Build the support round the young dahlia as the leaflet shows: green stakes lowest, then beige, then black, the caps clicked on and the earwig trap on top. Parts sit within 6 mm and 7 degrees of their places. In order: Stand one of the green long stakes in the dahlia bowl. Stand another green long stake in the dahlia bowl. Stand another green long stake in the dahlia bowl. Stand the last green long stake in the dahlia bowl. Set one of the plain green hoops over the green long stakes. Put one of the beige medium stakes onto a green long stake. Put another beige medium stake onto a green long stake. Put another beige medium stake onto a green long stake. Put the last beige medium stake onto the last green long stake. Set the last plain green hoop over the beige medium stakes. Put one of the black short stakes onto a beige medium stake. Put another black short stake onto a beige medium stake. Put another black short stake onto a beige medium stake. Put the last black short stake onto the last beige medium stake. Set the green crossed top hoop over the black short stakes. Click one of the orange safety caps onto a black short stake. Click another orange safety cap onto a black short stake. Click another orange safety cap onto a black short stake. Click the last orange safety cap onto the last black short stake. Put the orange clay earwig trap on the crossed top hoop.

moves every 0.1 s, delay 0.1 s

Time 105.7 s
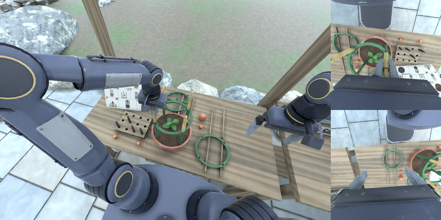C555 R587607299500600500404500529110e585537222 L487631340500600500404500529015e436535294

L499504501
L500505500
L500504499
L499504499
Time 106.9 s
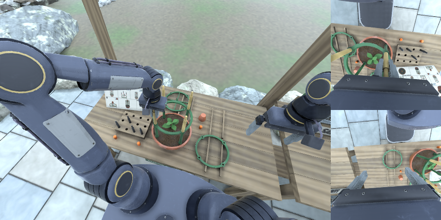C555 R587607299500600500404500529110e585537222 L487636341500600500404500529015e438536297

L499504499
hold
hold
L500501499500500500521
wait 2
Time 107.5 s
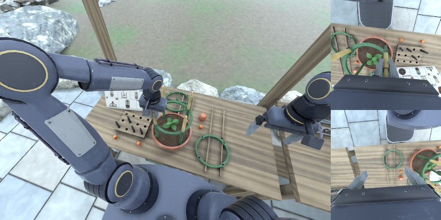C555 R587607299500600500404500529110e585537222 L487638341500600500404500529015e438536298

hold
L499499499
hold
hold
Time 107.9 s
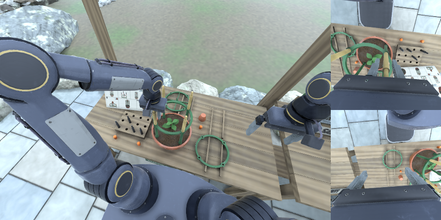C555 R587607299500600500404500529110e585537222 L487638341500600500404500529036e438536298

hold
R494502502501498500460 L500487499
R488507507503495500460 L500472499
R481521512504492500460 L499458499
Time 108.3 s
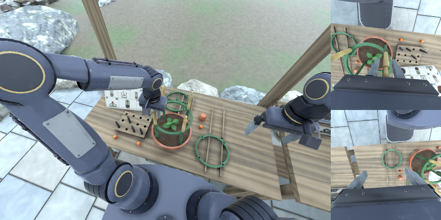C555 R585608300500600501404500526110e585537222 L487634341500600500404500529036e438536297

R475535516506490500500 L497452499
R471544518507488500500 L490459503
R469548520508487500460 L479469507
R469550520508487500460 L463484513
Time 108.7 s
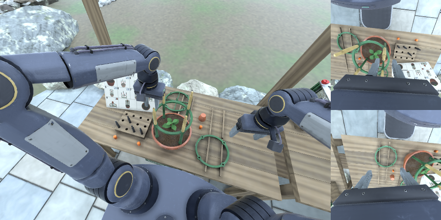C555 R574624308499600509401499510074e583534230 L484616342500600500404500529036e434534288

R469552519507488500471 L451498517
R473552517506489500500 L447507519
R476554515506490500500 L446511520
R480557512506491500500 L445513520
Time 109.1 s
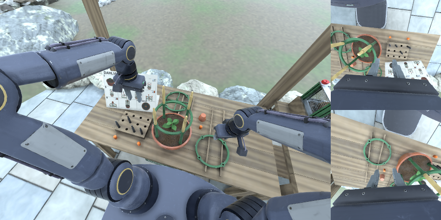C555 R562648316498598518400499492038e576532251 L464616350500600499404501529036e431534283

R483558510505493500500 L446514519
R486559508504495501500 L447513518
R489560506503496501500 L448513518
R493562504502496500500 L448513518
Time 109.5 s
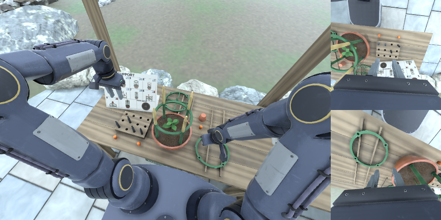C555 R555674321495597523402499483038e565540281 L440622359501600499404501529036e431535286

R495560503502497500500 L452512518
R497553501 L463509513
R500545499 L475505508
R501530499 L489501503
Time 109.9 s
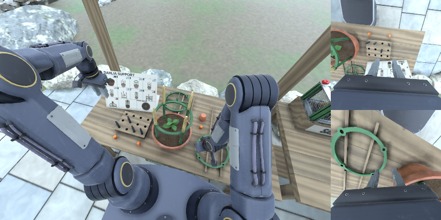C555 R553696322494597525402500479038e552561307 L422627366500600499404501529036e430537294

R501518499
R501508499
hold
hold
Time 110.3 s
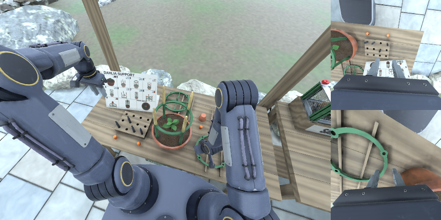C555 R553706322494597525402500479038e550571314 L419627367500600500404500529036e429538295

hold
hold
hold
L502499498
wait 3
R500512499 L501499499
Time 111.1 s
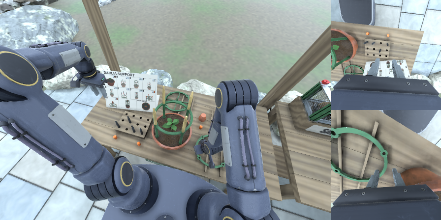C555 R553706322494597525402500479038e550571314 L420627367500600500404500529036e429538295

R500524500
R500528500500500499500
R500524500501501499500
R501520500
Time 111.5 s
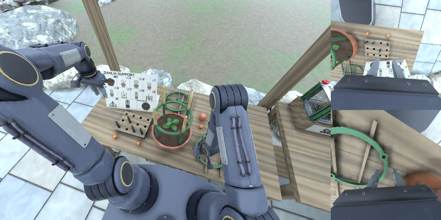C555 R553714322495597525402500479038e547580318 L420627367500600500404500529036e429538295

R501514500
R501508499
hold
hold
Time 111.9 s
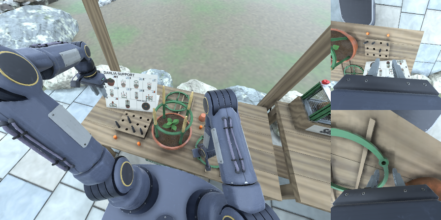C555 R553721323496597525402501480038e546588321 L420627367500600500404500529036e429538295

R500499499500500500462
hold
hold
hold
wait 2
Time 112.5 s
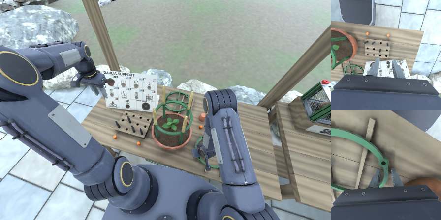C555 R553721323496597526402501480024e546588321 L420627367500600500404500529036e429538295

hold
hold
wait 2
R501486499
R501470499
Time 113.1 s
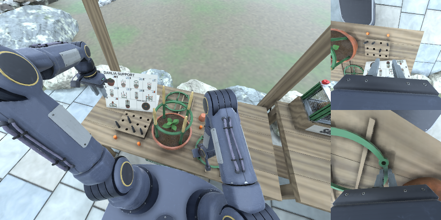C555 R553721323496597526402501480011e546588321 L420627367500600500404500529036e429538295

R500454499
R499443499
R499439500
R498437501
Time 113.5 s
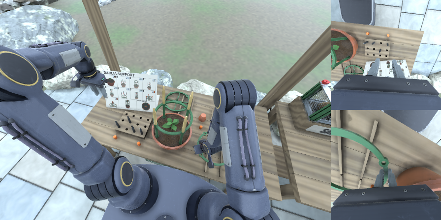C555 R552702323495597526402501480011e549568311 L420627367500600500404500529036e429538295

R497437501
R496438500
R494439501
R493438502
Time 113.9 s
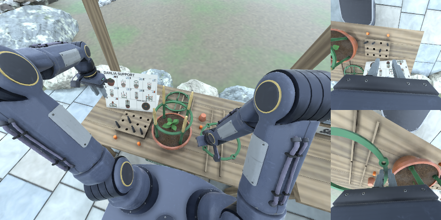C555 R551674323496597526402501480011e558542287 L420627367500600499404500529036e429538295

R491438504
R489439505
R486438505
R483439506
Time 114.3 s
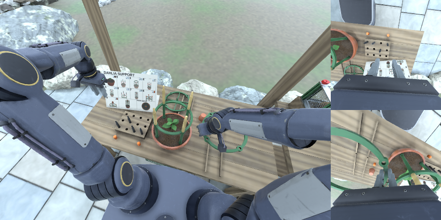C555 R547647325496597526402501480011e566532261 L420627367500600500404500529036e429538295

R478442508500499500500
R473446511
R465451514
R457458516
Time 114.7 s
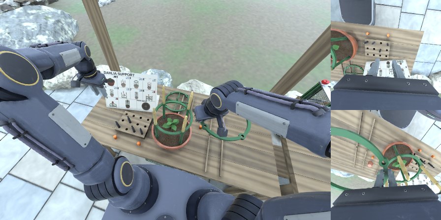C555 R540625328495597526402501480011e569530250 L420627367500600500404500529036e429538296

R449472518
R445486520
R443495521
R442499521
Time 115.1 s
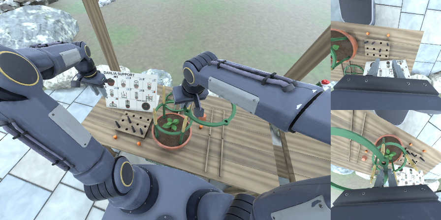C555 R517609337496597525402501480011e558530258 L420627367500600500404500529036e429538295

R445501520
R447503519
R461509514
R478514508
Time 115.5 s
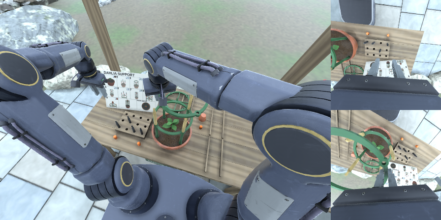C555 R492610347496597525402501480011e540535271 L420627367500600500404500529036e429538295

R491515503
R498514500
R501508499
hold
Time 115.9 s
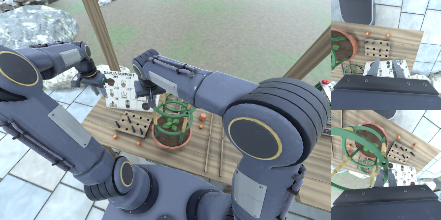C555 R485616349495597526402500480011e535538275 L420627367500600500404500529036e429538295

hold
R501499498
hold
R502500499
R502500499500499499500
R502501499
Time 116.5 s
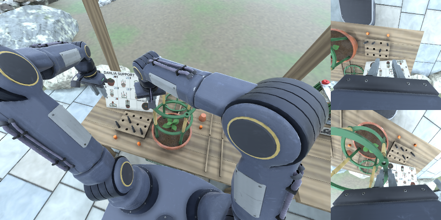C555 R485617349495597526402501480011e535538275 L420627367500600500404500529036e429538295

hold
R501501499
hold
R501500498
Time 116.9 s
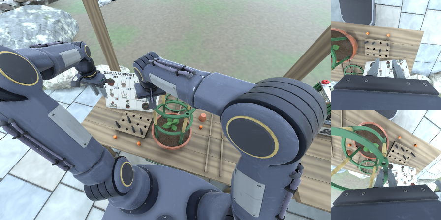C555 R486618349496597525402501479011e535539275 L420627367500600500404500529036e429538295

hold
R501499499
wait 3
R501499498
R502499498
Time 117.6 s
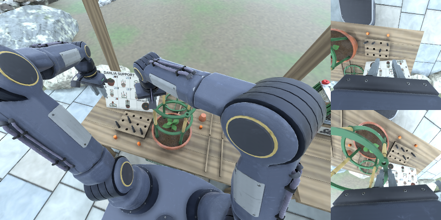C555 R486618349496597525402501479011e535539275 L420627367500600500404500529036e429538295

hold
R501499498
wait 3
R501500498
R500501498
